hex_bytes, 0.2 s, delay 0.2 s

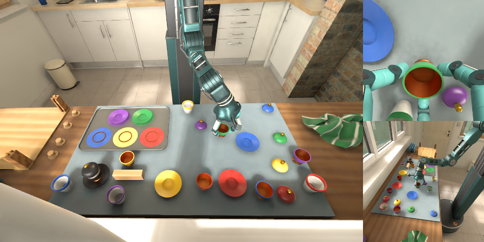R 157 559 439, 0 100 0, -95 0 31, 48, tips 0 -32 152, 27 16 152, -28 16 152. Base. Camera 628, -3 75 66, 100 4 0

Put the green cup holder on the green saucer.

816A1C76480580590FC74800800800800800800800800800800800800
